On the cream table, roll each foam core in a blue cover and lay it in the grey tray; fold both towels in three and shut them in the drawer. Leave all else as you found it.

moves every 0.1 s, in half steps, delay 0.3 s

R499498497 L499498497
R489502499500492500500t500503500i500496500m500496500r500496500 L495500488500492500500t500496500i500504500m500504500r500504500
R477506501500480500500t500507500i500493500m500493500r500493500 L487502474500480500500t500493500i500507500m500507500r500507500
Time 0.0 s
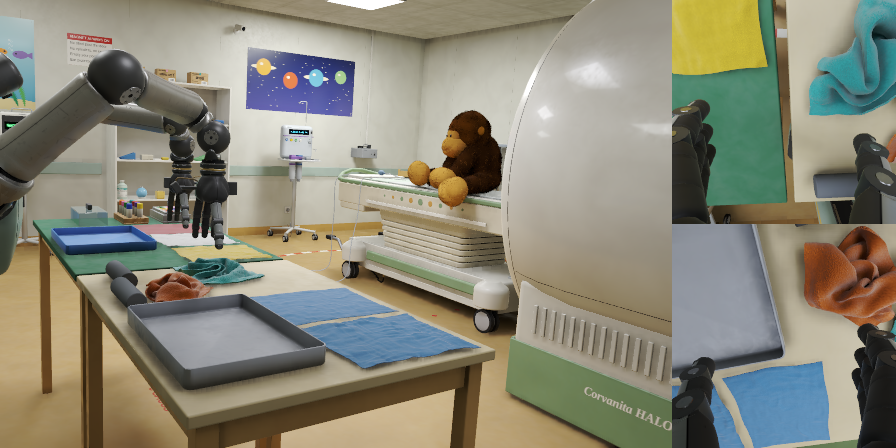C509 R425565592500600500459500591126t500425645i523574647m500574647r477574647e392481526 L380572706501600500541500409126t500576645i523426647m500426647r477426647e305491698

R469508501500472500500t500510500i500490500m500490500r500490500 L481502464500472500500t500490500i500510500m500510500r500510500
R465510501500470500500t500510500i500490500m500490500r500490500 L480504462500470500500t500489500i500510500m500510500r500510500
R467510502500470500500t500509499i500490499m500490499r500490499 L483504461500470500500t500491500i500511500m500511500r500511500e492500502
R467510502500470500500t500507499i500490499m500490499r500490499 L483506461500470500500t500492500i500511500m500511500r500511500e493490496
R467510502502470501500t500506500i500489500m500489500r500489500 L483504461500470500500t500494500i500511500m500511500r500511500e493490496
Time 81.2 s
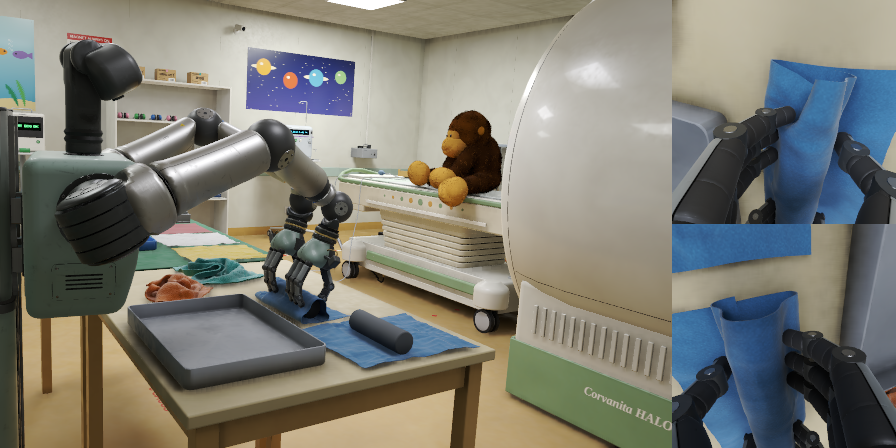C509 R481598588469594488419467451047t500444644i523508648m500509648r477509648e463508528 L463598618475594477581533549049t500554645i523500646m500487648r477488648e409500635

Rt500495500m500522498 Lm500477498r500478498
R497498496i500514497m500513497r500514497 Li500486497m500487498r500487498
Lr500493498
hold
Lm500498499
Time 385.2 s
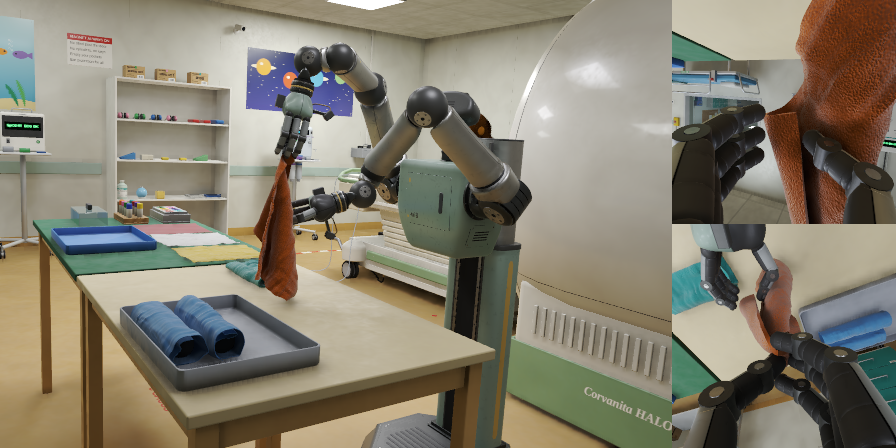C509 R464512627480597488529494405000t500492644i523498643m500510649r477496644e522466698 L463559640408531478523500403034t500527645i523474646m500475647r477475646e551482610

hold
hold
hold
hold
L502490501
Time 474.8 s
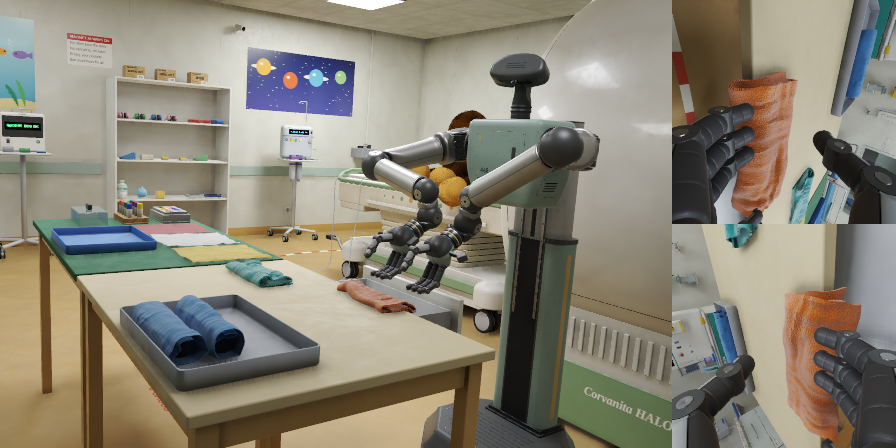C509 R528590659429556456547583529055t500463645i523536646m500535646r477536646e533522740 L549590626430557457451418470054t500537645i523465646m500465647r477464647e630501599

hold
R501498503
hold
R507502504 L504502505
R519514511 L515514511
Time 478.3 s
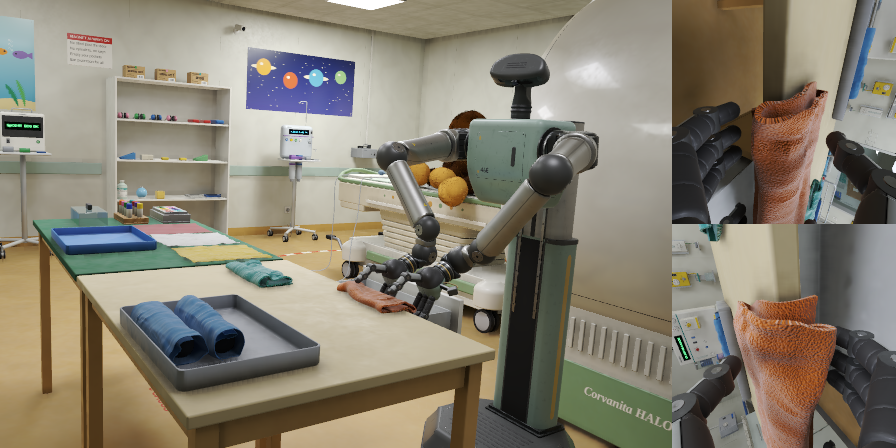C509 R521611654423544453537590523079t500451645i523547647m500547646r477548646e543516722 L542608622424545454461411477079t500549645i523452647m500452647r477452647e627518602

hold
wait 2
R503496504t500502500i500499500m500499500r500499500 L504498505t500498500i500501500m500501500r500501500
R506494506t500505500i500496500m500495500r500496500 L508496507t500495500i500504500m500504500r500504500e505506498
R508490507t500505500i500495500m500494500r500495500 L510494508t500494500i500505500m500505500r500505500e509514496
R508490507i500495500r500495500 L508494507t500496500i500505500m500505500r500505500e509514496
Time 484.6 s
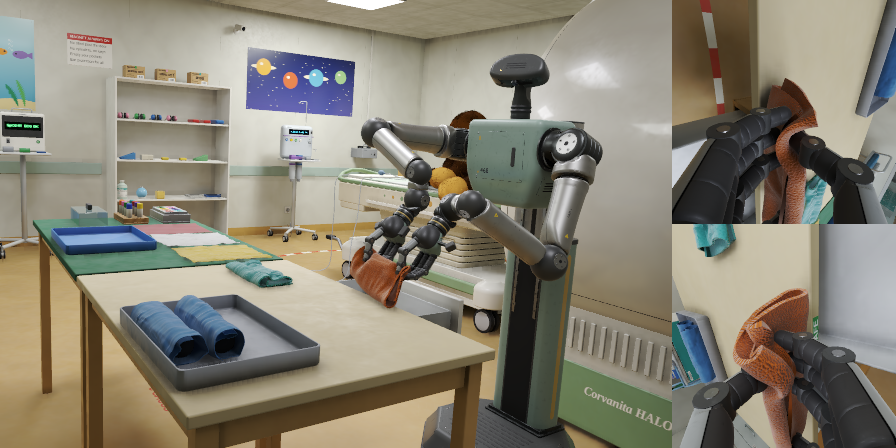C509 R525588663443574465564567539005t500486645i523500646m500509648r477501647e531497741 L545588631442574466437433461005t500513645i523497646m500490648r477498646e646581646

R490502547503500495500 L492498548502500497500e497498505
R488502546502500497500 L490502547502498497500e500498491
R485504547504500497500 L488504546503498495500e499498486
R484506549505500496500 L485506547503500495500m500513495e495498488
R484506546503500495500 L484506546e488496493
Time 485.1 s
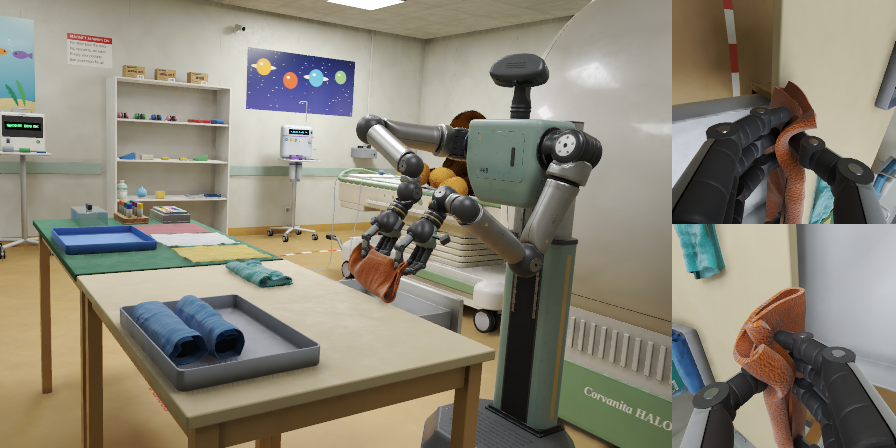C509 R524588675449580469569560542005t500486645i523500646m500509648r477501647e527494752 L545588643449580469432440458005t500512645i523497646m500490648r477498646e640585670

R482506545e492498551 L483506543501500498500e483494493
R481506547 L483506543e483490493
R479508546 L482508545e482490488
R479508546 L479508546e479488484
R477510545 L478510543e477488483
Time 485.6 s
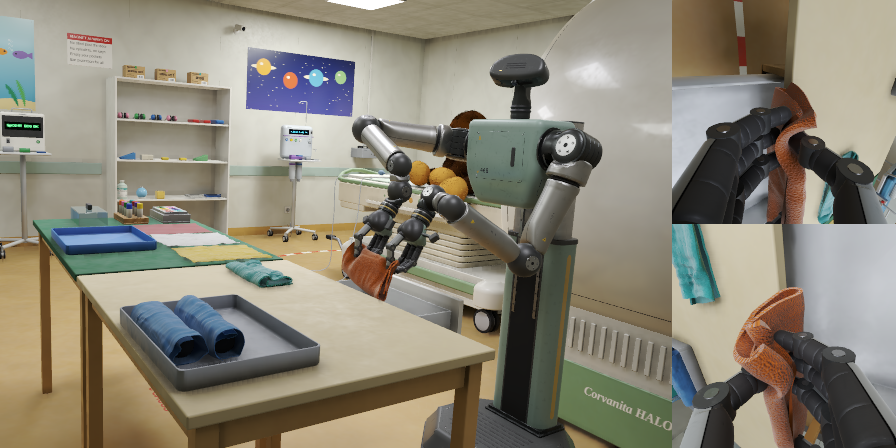C509 R519590687452583470570556543005t500486645i523500646m500509648r477501647e524494765 L540590655452582470430443457005t500512645i523497646m500490649r477498646e638584668

R477510542 L478510540e477486485
R479514541 L480514537e477486483
R481516535 L482516533e480484478
R482522529 L484524528
R482530524501500503500 L485532523501500503500
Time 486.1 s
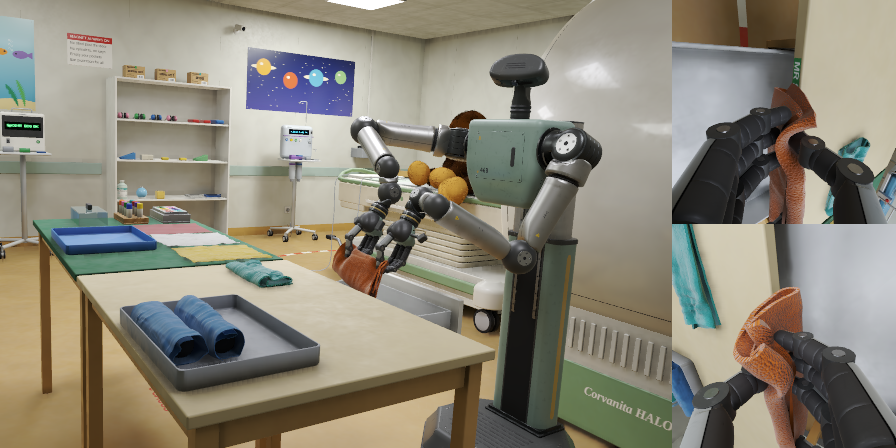C509 R513593700452583470571556543005t500486645i523500646m500509648r477501647e524495781 L534593668452583470430444457005t500512645i523497646m500490649r477498646e633581664

R482538520 L483540518
R485538515499500502500 L485538510
R493522508 L494522503
R501504503
hold
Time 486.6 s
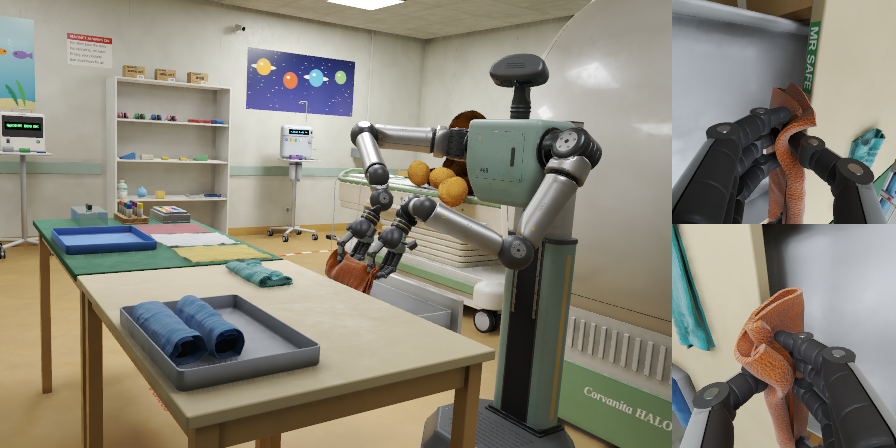C509 R508601707452582471570557544005t500486645i523500646m500509648r477501647e524500790 L529601676451582469430443457005t500512645i523497646m500490649r477498646e628576655

L504498497
hold
hold
L502498497499500502500
L504498497
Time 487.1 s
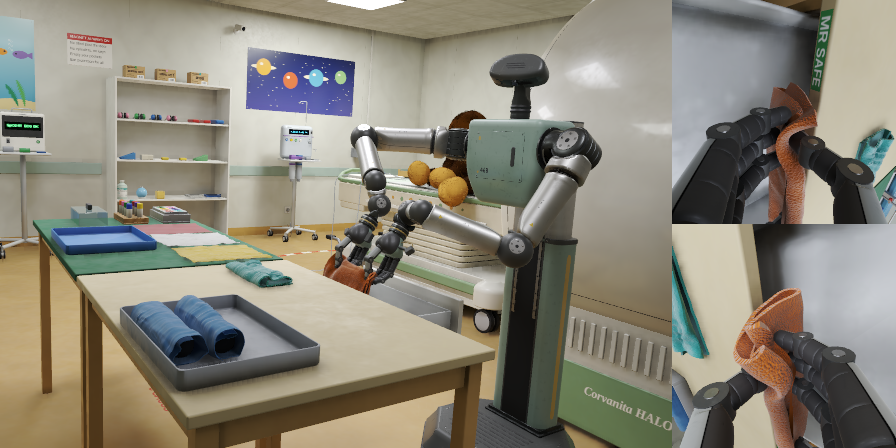C509 R507604708451582470570557543005t500486645i523500646m500509648r477501647e525502791 L528604676451582470430443457005t500512645i523497646m500490649r477498646e626574653

R499504497499502502500 L499506497
R493518496497502505500 L496518495498500503500
R491526495497500505500 L492526493497500505500
R490528497497500505500e501536510 L491528495497500505500
R492528498495500504500e506540515 L493528496497500505500
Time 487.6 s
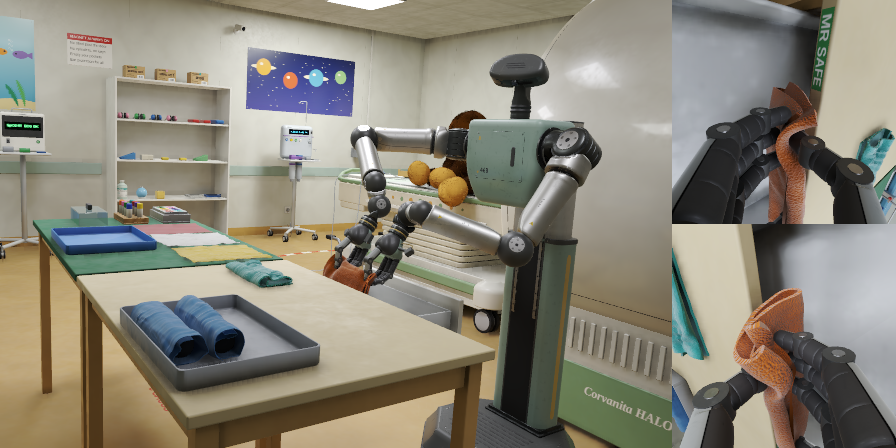C509 R506605708450582470570558543005t500486645i523500646m500509648r477501647e524503791 L527605676451581469431442458005t500512645i523497646m500490649r477498646e626574651

R496528500495500504500e503528506 L495528497497500505500
R496528500496500507500 L497530498499500506500
R496528500496500507500 L498530499499500506500
R498530499496500507500e506538510 L498530499497500505500
R497530501495500509500e508540511 L498530499496500507500
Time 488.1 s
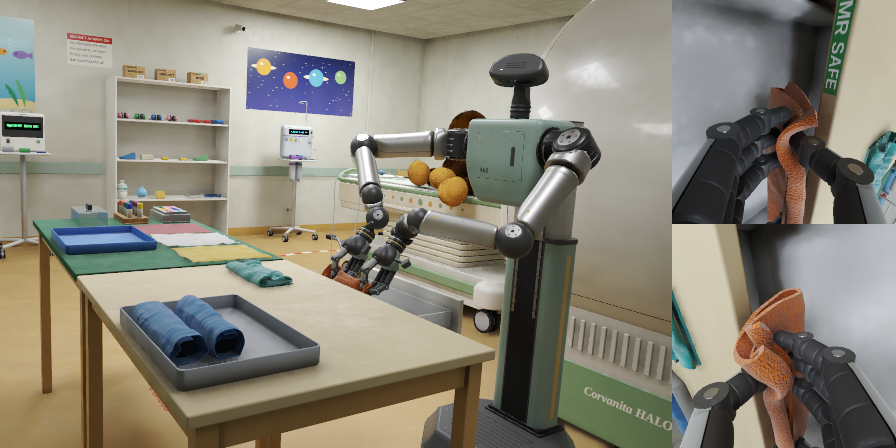C509 R504613708447578468567562541005t500486645i523500646m500509648r477501647e525510793 L524613676447578466434437460005t500512645i523497646m500490649r477498646e622566641

R501530503494500506500e507534508 L500530500496500507500
R502526501494500506500e508534507 L503528499497500505500
R505530503496500507500e507532504 L506530501497502505500
R509528505496500507500e508530502 L510528503499502506500
R512528507497500505500e510534506 L513528505499500506500
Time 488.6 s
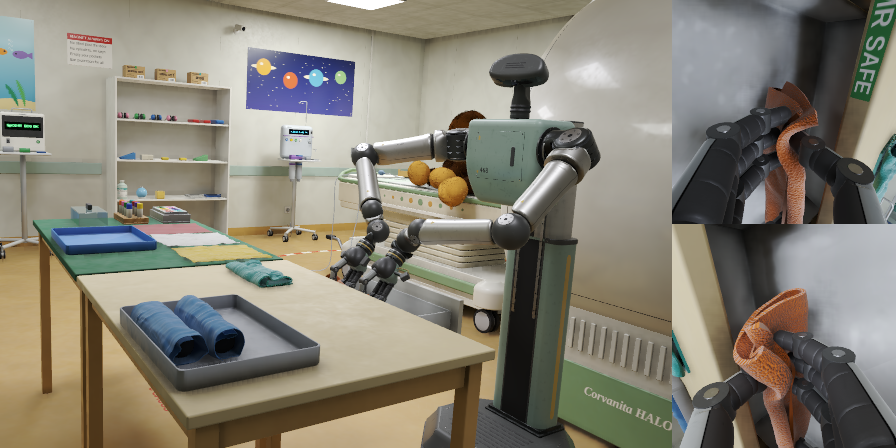C509 R503622708443574465563567539005t500486645i523500646m500508648r477501647e527519794 L523622676442573464438432462005t500513645i523497646m500490648r477498646e617559636

R514528508495500504500e510532503 L516528509497500505500
R516526509495500504500e508528502 L517526510
R519524511497500505500e511532504 L520524509498500503500
R519520511497500505500e514534508 L522522510497500505500
R521520512497500505500e515534511 L523520513
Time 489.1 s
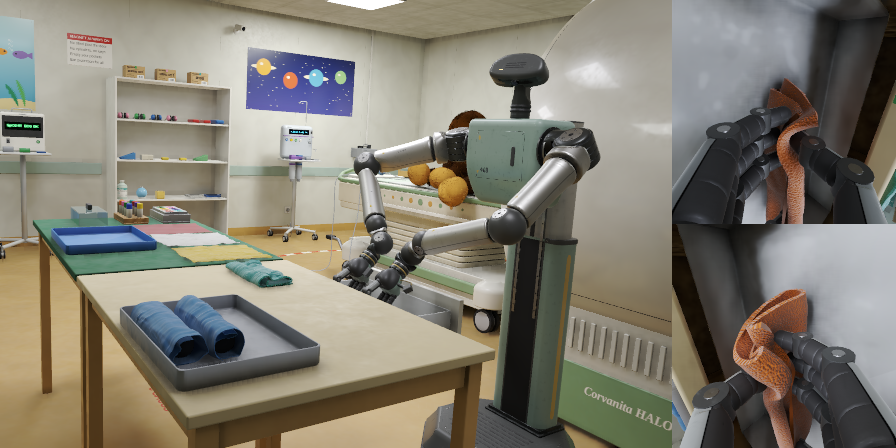C509 R505630710439570463560571537005t500486646i523500646m500508648r477501647e529527796 L526630678439569462441428464005t500513645i523497646m500490648r477498646e614556636

R517514510e512528507 L517514510499500502500
L510506503
R503498499497502501500
hold
hold
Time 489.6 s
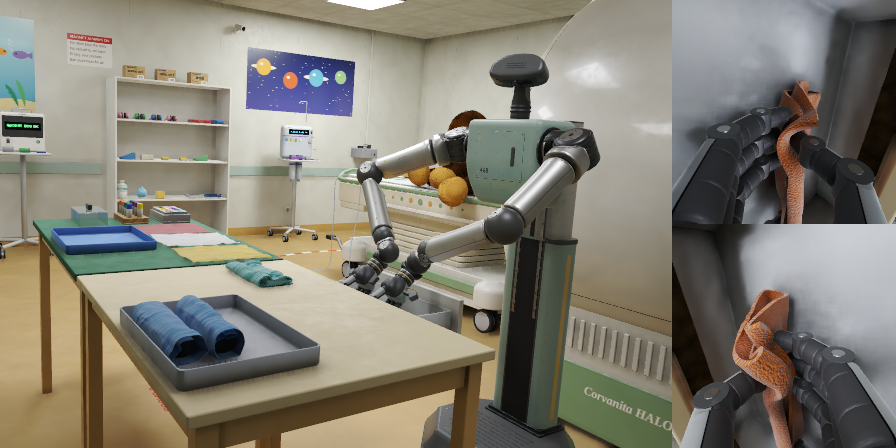C509 R509635713437568462557574536005t500486646i523500646m500508648r477501647e532535798 L530635681437567461443426465005t500513645i523497646m500490648r477498646e613556638

hold
L504498500
R508500502500500500500 L508502502
R515504506501500498500 L511504504501500498500
R517506510502500497500 L512504507502500497500
R517504510502500497500 L512504507504500497500
R516504509502500497500 L511506504504500497500
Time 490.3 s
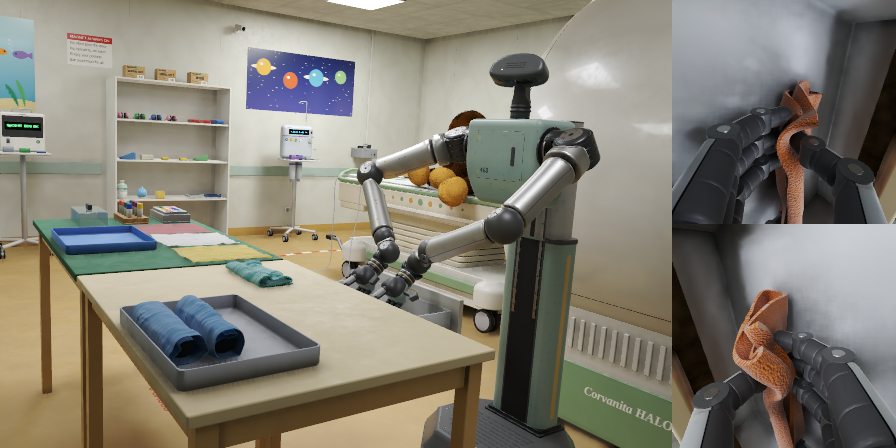C509 R510635713437567461557574535005t500486646i523500646m500508648r477501647e533536798 L530635681437567461443426465005t500513645i523497646m500490648r477498646e613556638

R518504508502500497500 L511506504502500497500
R518504508502500497500 L511504504502500497500
R518504508502500497500 L511504504503500495500
R517504507503500495500 L511504501503500495500
R516504509503500495500 L511504501503500495500
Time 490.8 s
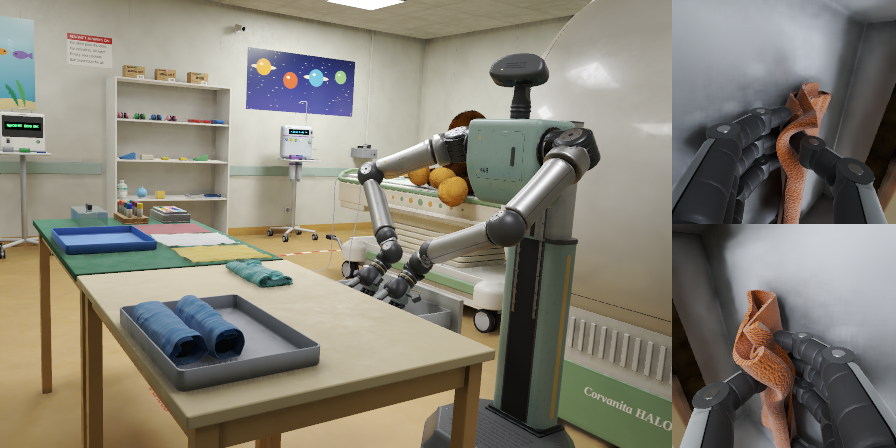C509 R514637716439570463560571537005t500486646i523500646m500508648r477501647e533536800 L533637682439570463441428464005t500513645i523497646m500490648r477498646e615558638

L506502501
hold
R503498499
hold
hold
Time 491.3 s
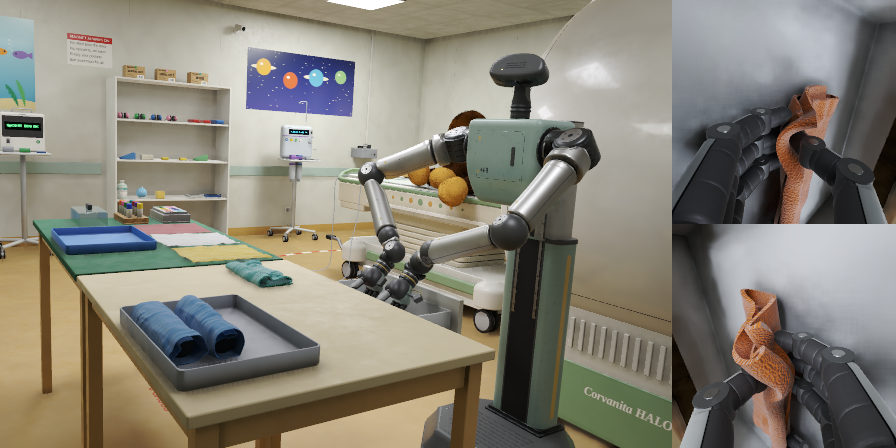C509 R518639718442573464562568538005t500486646i523500646m500508648r477501647e534536802 L535639684441573464438431463005t500513645i523497646m500490648r477498646e617560638

R503496499501500498500m500490496r500494497 L502496497503500499500m500512495r500505498
R503494499502500497500t500509496i500501499m500496497r500501499 L502494497504500497500t500492495i500499499m500506496r500499499
R502492501502500497500t500497498i500514500m500507498r500513500 L503494499503498495500t500504499i500487501m500494498r500487501
R502494501502500497500t500489499i500523500m500513498r500515499 L504496500503498495500t500512500i500482501m500487498r500486500
R504494500503500495500t500488500i500521500m500514499r500520500 L504496500503500495500t500514501i500481501m500486499r500483501
R507494499504500493500t500489500i500515500m500511500r500516500 L505496503504502493500t500512500r500486500
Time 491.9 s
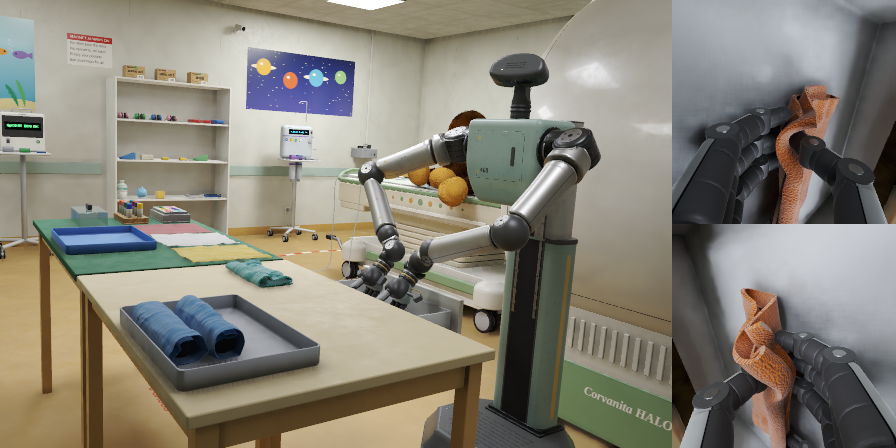C509 R518638718443574465563567539006t500486645i523501646m500510648r477503647e534536802 L535638683443574465437433462006t500513645i523496646m500490648r477496646e617560638

R511496501505500491500t500495500i500506500m500505500r500509500 L509494505507500492500t500506500i500494500m500495500r500491500
R515496506505500491500t500498500r500503500 L514494508507500492500t500502500m500499500r500496500
R518496508506500490500 L517496510505500491500r500499500
R522496510507500488500 L516498511506500490500
R521498512509500489500 L516498511508500490500t500499500
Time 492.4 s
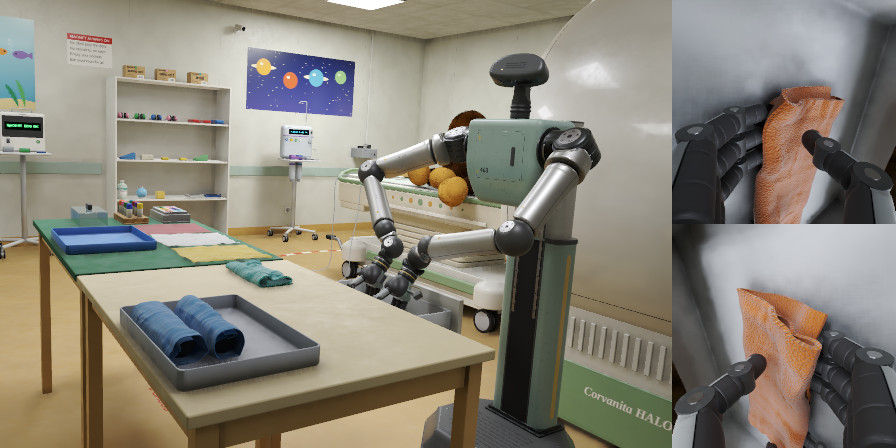C509 R519638719448579468567562541032t500474645i523524646m500524646r477524646e534534804 L536638684448579468433439459033t500526645i523476647m500475647r477476646e621564639

R521500512509500489500 L517498510509500489500
R519498511507500488500 L518498508507500488500
R519498511507500488500 L518498508507500488500
R519498511509500489500 L517498510506500490500
R519498511508500490500 L517498510506500490500
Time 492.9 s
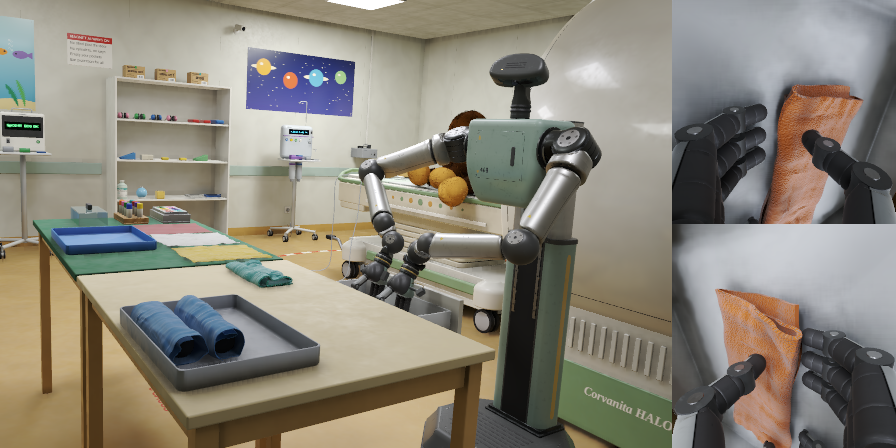C509 R525638722457586473573551545032t500474645i523524646m500524646r477524646e534534806 L541638687456586474427449455032t500526645i523476647m500476647r477476646e627570642

R517496510507500488500 L517498510507500488500
R516494509507500488500 L516496509507500488500
R515486506507500492500 L513486510507500492500
R510478503505500496500 L511478504
R503466499 L506466501501498498500
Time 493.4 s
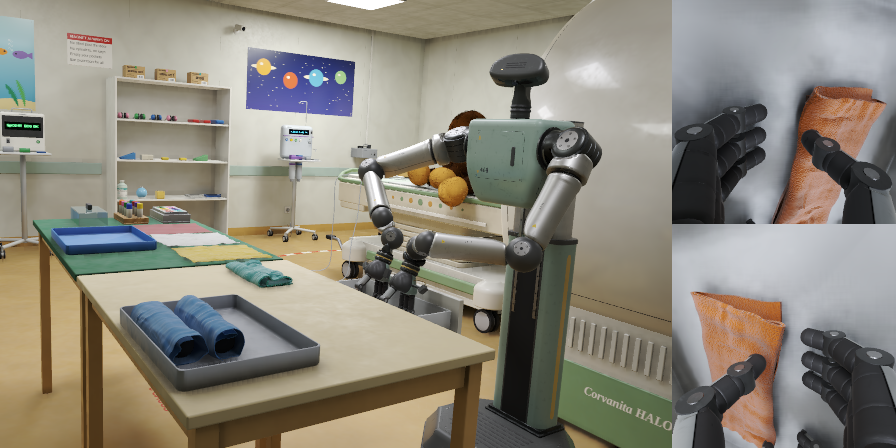C509 R529637725467592479578540548032t500474645i523524646m500524646r477524646e534533805 L545638690466592479421461452032t500526645i523476647m500476647r477476646e632577650

R497456498 L501456498
R490448492499500502500 L497448498499500502500
R484442489498500503500 L492444493495500504500
R481442485497500505500e490470494 L489442491494500506500
R479446484496500507500 L489446491496500507500
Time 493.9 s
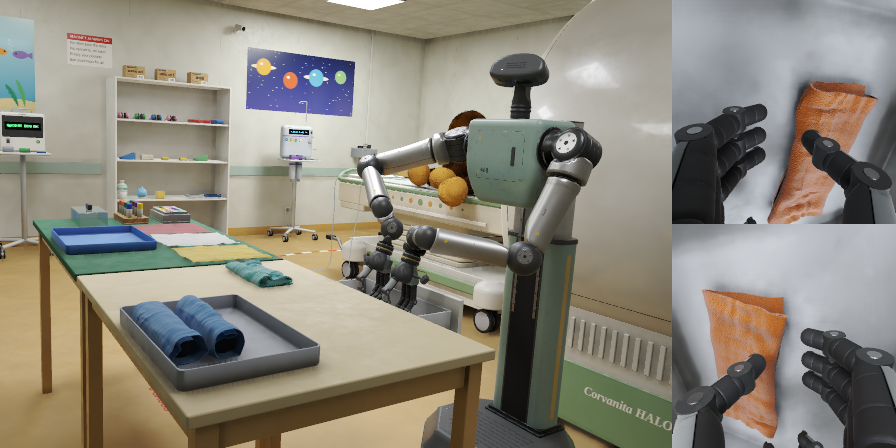C509 R530629725469593481579536549032t500474645i523524646m500524646r477524646e533530805 L547629691469593482420464451032t500526645i523476647m500476647r477476646e636582661

R485466489 L492466493497500505500
hold
hold
R503498499 L503498499
hold
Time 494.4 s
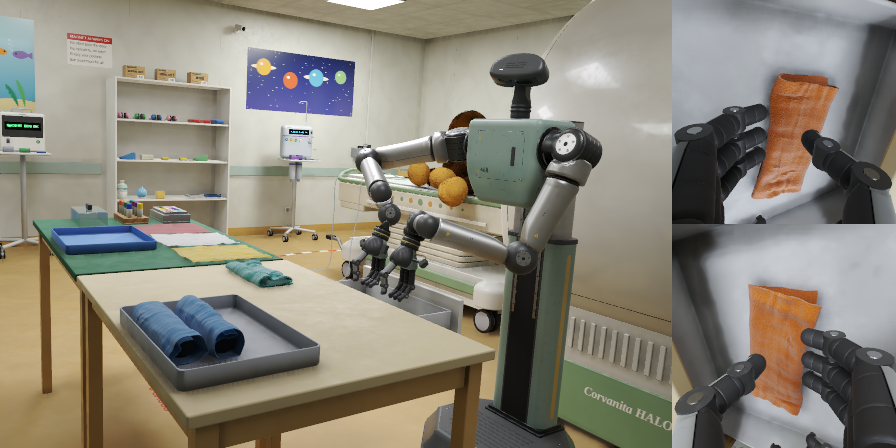C509 R525617722466591479578541548032t500474645i523524646m500524646r477524646e531523805 L544618689465591479422459452032t500526645i523476647m500476647r477476646e637583670

L502498501e504502489
L502498501e512504479
Le513504477
Le513502477
Le510500478
Le509500480
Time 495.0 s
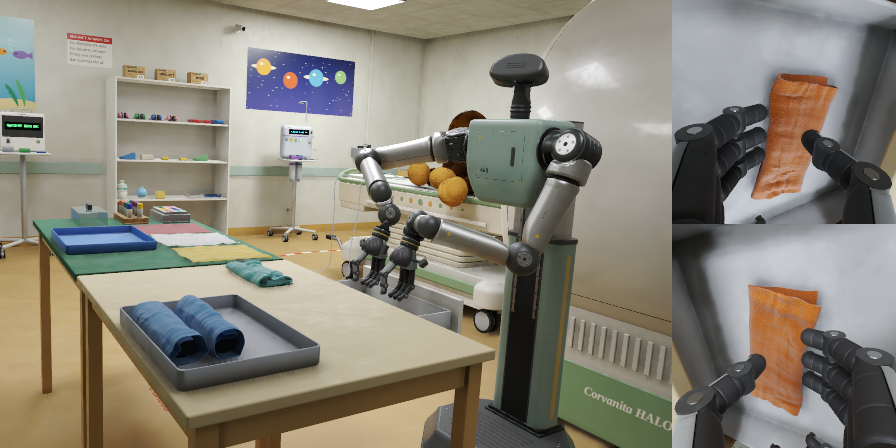C509 R525617722466591479578540548032t500474645i523524646m500524646r477524646e531524805 L544617689465591479422459452032t500526645i523476647m500476647r477476646e638583668

Le508500482
Le506500481
hold
Le503498483
Rt500498500i500502500m500502500r500502500 L500496500t500501500i500499500m500499500r500499500
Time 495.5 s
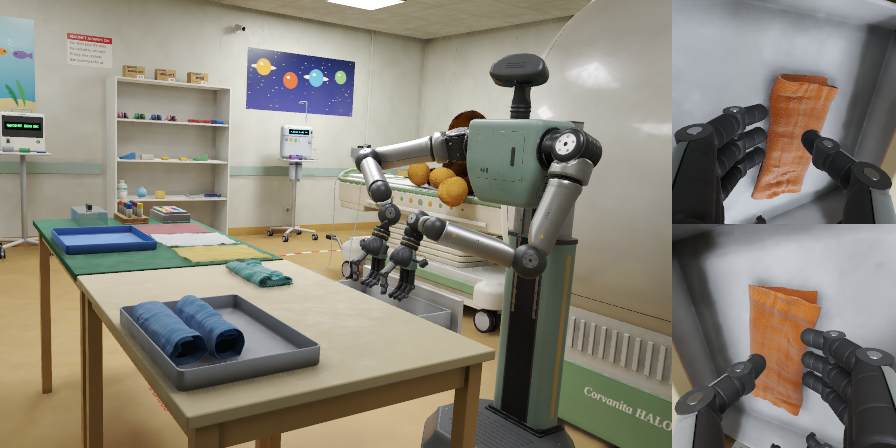C509 R525617722466591479578541548032t500474645i523524646m500524646r477524646e531524805 L544618689465591479422459452032t500526645i523476647m500476647r477476646e641584662

R496480495t500495500i500505500m500505500r500505500 L497480496t500505500i500496500m500496500r500496500e495498497
R487458490t500492500i500509500m500509500r500509500 L493458492500500500500t500508500i500492500m500492500r500492500e488496509
R482448488t500489500i500511500m500511500r500511500 L488450489501500498500t500511500i500490500m500490500r500490500e481496517
R480448487503502499500t500488500i500512500m500512500r500512500 L484450489t500512500i500489500m500489500r500489500
R478452486t500487500i500512500m500512500r500512500 L480452487501500498500t500512500i500488500m500489500r500489500
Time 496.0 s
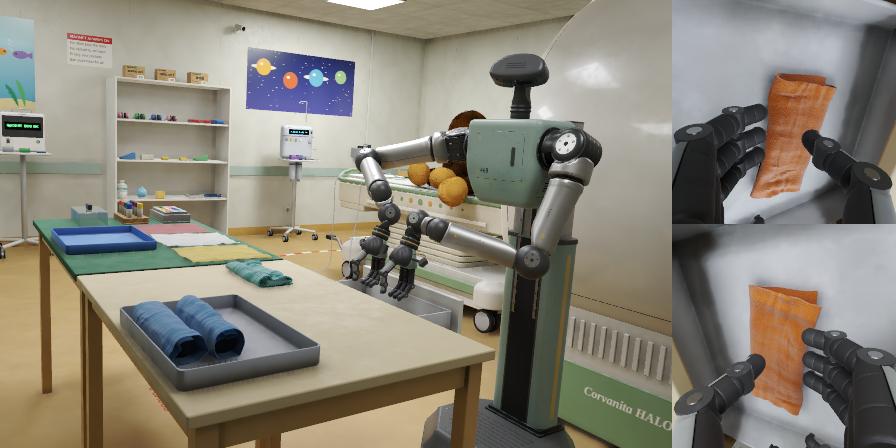C509 R524616722466591478578541548035t500473645i523526646m500526646r477526646e530523805 L543616689465591479422459452034t500527645i523475647m500475647r477475647e641584659

R476452482501500498500t500487500i500512500m500512500r500512500 L477454483501500498500t500512500i500488500m500488500r500488500
R476456482503500495500t500487500i500512500m500512500r500512500 L476458482502498497500t500513500i500488500m500488500r500488500
R474458481504500493500t500487500i500512500m500512500r500512500 L474458481503498495500t500513500i500488500m500488500r500488500
R470460479504500493500t500488500i500511500m500511500r500511500 L470460479503500495500t500513500i500488500m500488500r500488500
R468462475504500493500t500487500i500511500m500511500r500511500e489466471 L467462477503500495500t500513500i500488500m500488500r500488500
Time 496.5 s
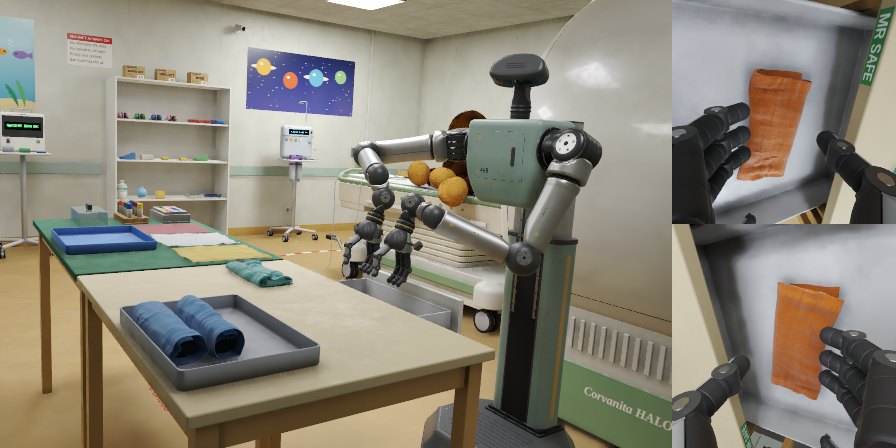C509 R518603718466592480578539548068t500457645i523542646m500542646r477542647e528516802 L538603685467592480421461452065t500542645i523459647m500459647r477459647e636582664

R465464476506500494500t500488500i500511500m500511500r500511500e488458464 L465464476504500493500t500511500i500488500m500488500r500488500
R464466475505500496500t500488500i500511500m500511500r500512500e490458465 L464466475504500493500t500511500i500489500m500488500r500488500e453470501
R462468474503500495500t500487500i500512500m500512500r500512500e493460464 L460468473503500495500t500513499i500489499m500489499r500490499e453466490
R461470471504500493500t500491501i500511500m500511500r500507501e494468462 L458470472503500495500t500513500i500492500m500493501r500490500e451464489
R474480481t500495501m500506500r500506500 L471482482t500508500i500492499m500493500e468474496
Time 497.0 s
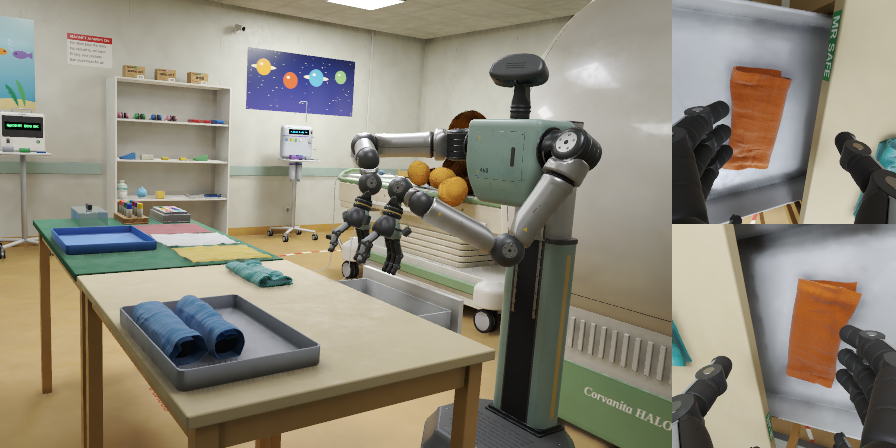C509 R509593713473595483581532549103t500439645i523560647m500560647r477560647e525508795 L529593680473595483419468451101t500559646i523441647m500441647r477441647e625577671

Rt500496500m500503500 L490492492i500495500r500495500e488490498
Rt500497499 Lt500502500e498498499
Lt500502499
hold
hold
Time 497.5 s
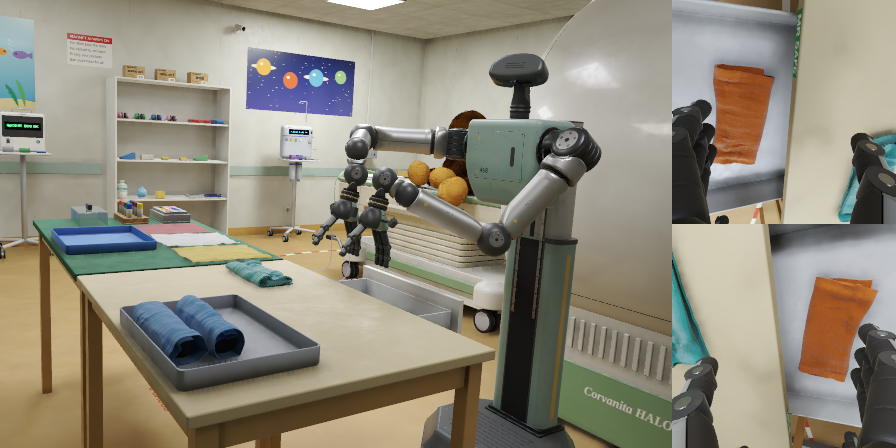C509 R501587707477596486582527550126t500427646i523574647m500574647r477573647e524501788 L521588675477596485418473450126t500574646i523426646m500427647r477427647e616570669

Lt500501500
hold
R504498497 L504500497
hold
hold
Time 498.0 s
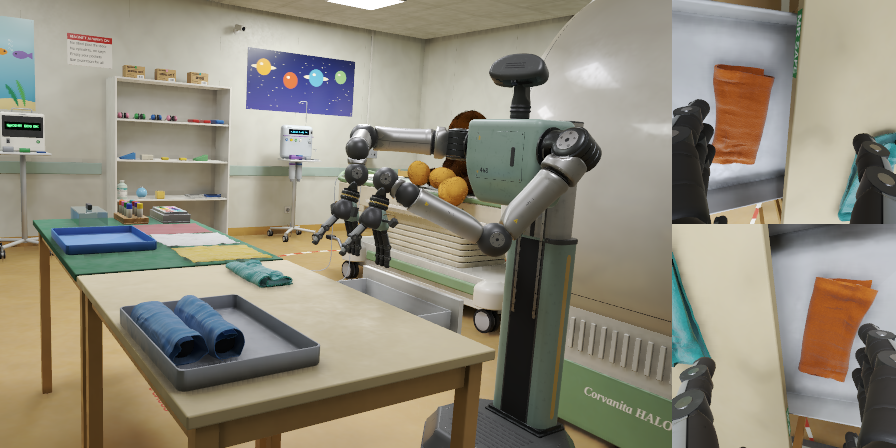C509 R501587708477596485582528550126t500425645i523574647m500574647r477574647e524501788 L521587675476596485418472450126t500576645i523426647m500426647r477426647e616570669

hold
R503498499 L503498499
R504498497 L504498497 B500499500
R506498494 L506498494 B500497500
R507498492 L508498490 B500495500
R508498490 L508498490 B500494500
R511498488 L511498488 B500493500
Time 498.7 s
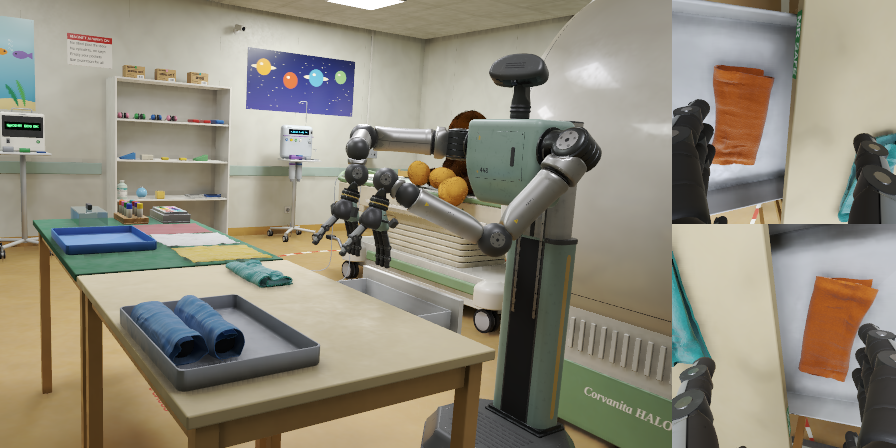C509 R501587707476596485582528550126t500425645i523574647m500574647r477574647e524501787 L521588674476596485418472450126t500576645i523426647m500426647r477426647e616570669

R513498484 L513498484 B500491500
R515498481 L513498480 B500490500
R513498480 L513498480 B500489500
R514498478 L516498479 B499488499
R517498477 L517498477 B499487499
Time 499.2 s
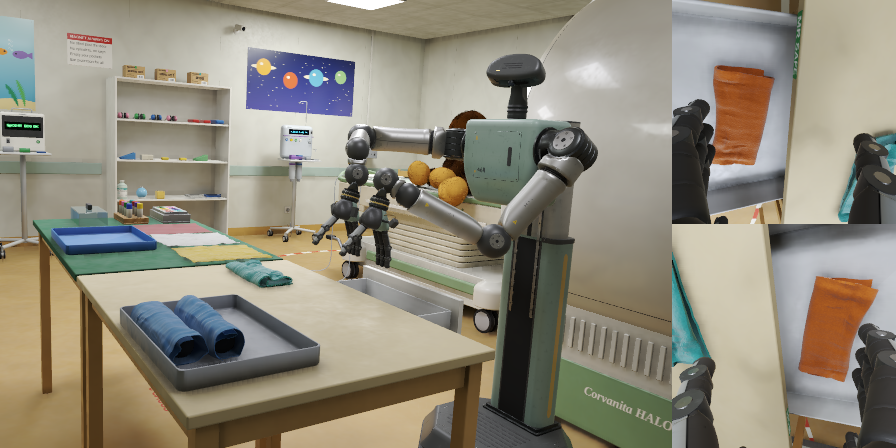C509 R501587707476596486582528550126t500425645i523574647m500574647r477574647e522502788 L521588674476596485418472450126t500576645i523426647m500426647r477426647e616572671

R518498476 L518498476 B500486500
R520498472 L519498474 B500485500
R518498471 L518498471 B500484500
R519498474 L518498471 B500484500
R520498472 L520498472 B500484500
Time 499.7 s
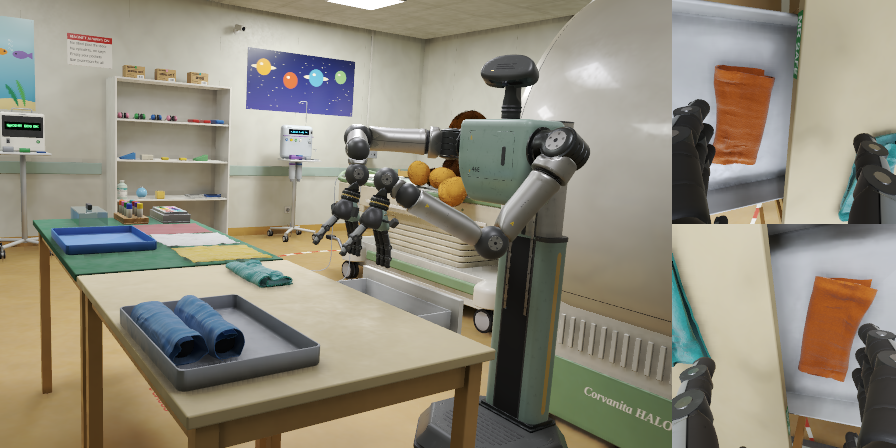C509 R501587707476596485582528550126t500425645i523574647m500574647r477574647e518502788 L521587674476596485418472450126t500576645i523426647m500426647r477426647e616574675

R521498470 L520500472 B500484500
R521498470 L520498472 B500483500
R520498472 L519498470e510504487 B500483499
R519498474500498500500 L517498473e510504487 B500484499
R519498474 L518498476 B500485500
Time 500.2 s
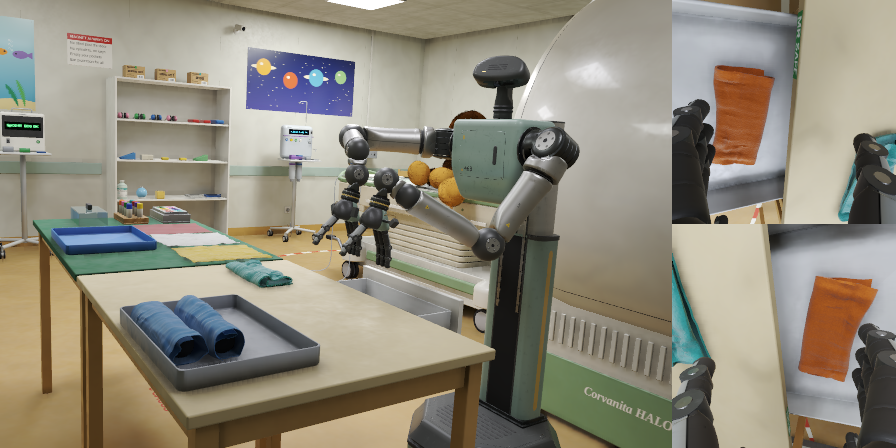C509 R501587707476596486582528550126t500425645i523574647m500574647r477574647e514502787 L521588674476596485418472450126t500576645i523426647m500426647r477426647e615576681

R520498472 L519498474 B500485500
R518498476 L519498474 B500485500
R516498479 L517498477 B500487500
R516498479 L513500480 B500488500
R514498478 L513498480 B500488500
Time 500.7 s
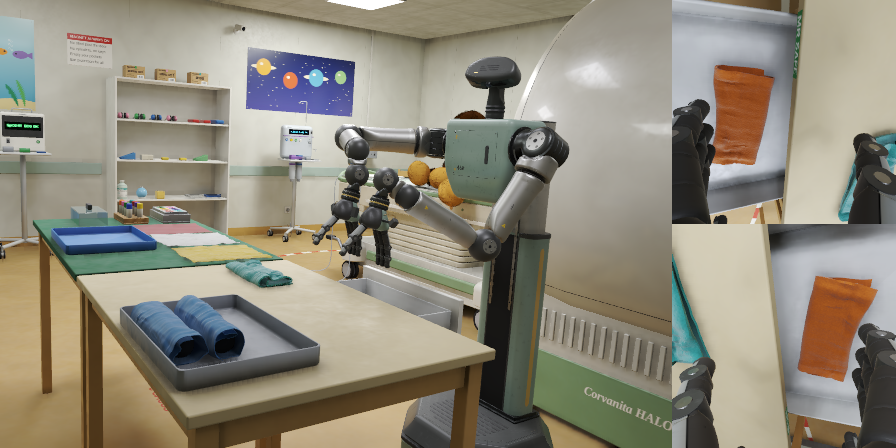C509 R501588707476596485582528550126t500425645i523574647m500574647r477574647e510502787 L521587674476596485418472450126t500576645i523426647m500426647r477426647e614578686

R512498482 L512498482 B500489500
R512498486 L511498485500498500500 B500491500
R510498490 L511498488 B500493499
R509498489 L511498488 B500494500
R508498490 L507498492 B500496500
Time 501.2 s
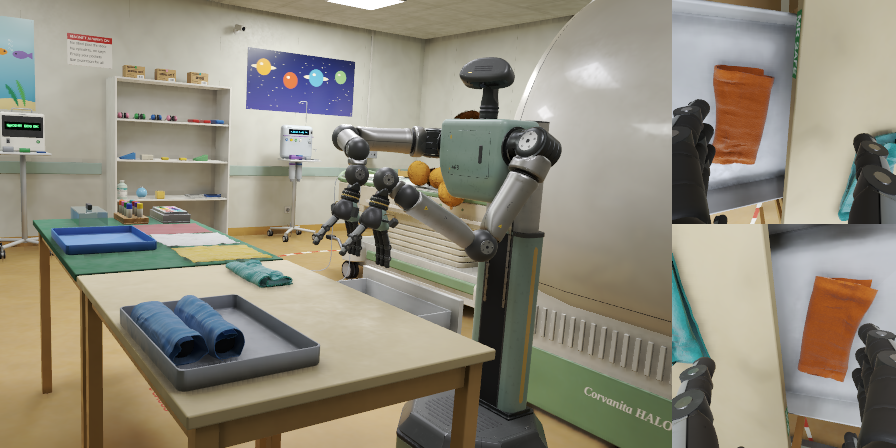C509 R501587707476596486582528550126t500425645i523574647m500574647r477574647e507503787 L521587674476596485418472450126t500576645i523426647m500426647r477426647e612579691

L505498496 B500497500
R504498497
L503500499
hold
hold
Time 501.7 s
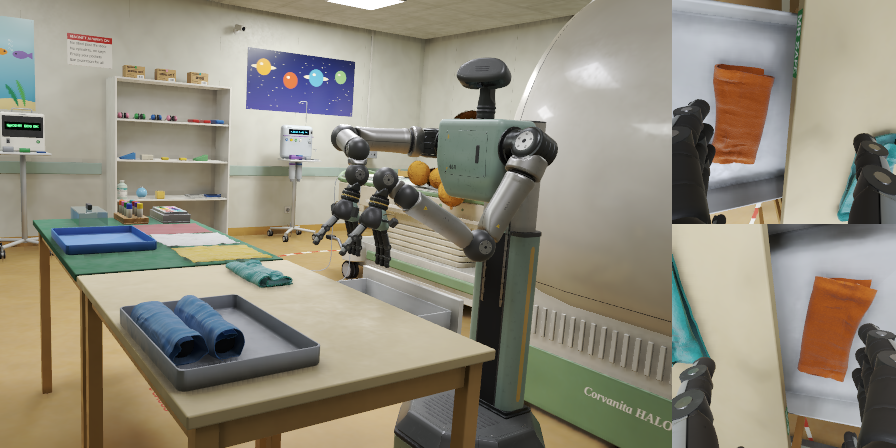C509 R501587707476596486582528550126t500425645i523574647m500574647r477574647e507503787 L521587675476596485418472450126t500576645i523426647m500426647r477426647e612579693

hold
hold
B501499500
B508495500
B518488501
B530480501
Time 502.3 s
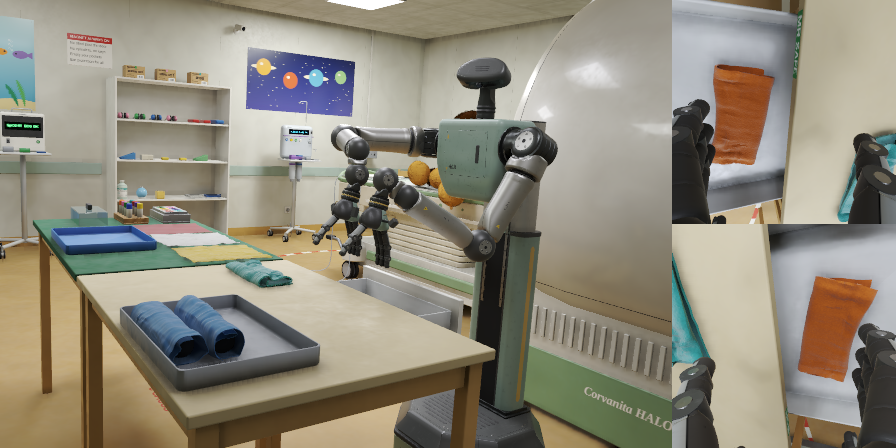C509 R501587707476596486582528550126t500425645i523574647m500574647r477574647e507503787 L521588674476596485418472450126t500576645i523426647m500426647r477426647e612579693

B539474502
B546470502
B548467502
B548467501
B545470502
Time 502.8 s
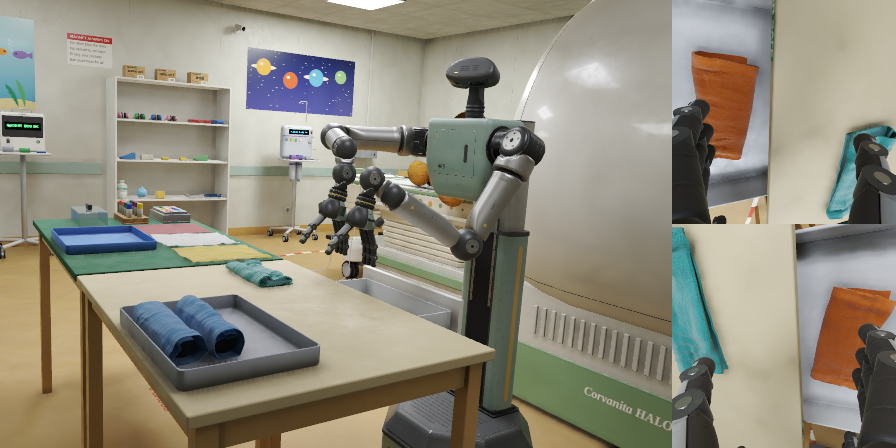C509 R487587707476596486582528551126t500425645i523574647m500574647r477574647e493503787 L508588674476596485418472449126t500576645i523426647m500426647r477426647e598579694

B540474502
B531479501
B521486500
B510493500
hold
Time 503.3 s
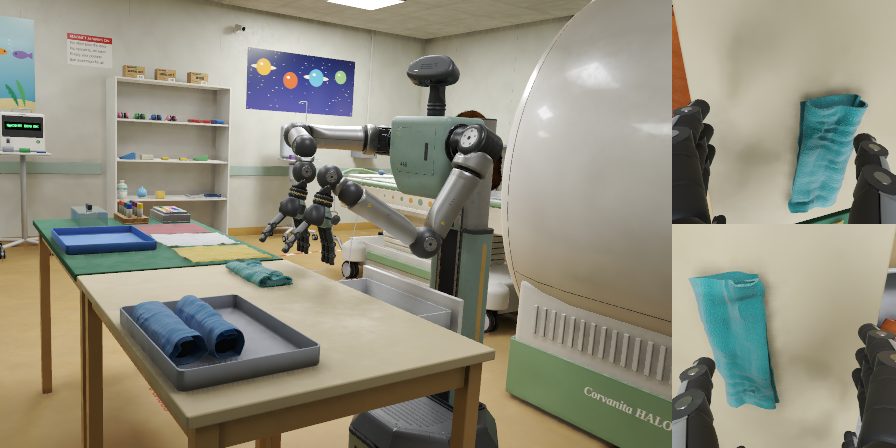C509 R457588708477596485581528551126t500425645i523574647m500574647r477574647e462503787 L477588675477596485419472449126t500576645i523426647m500426647r477426647e568579695

hold
hold
hold
hold
hold
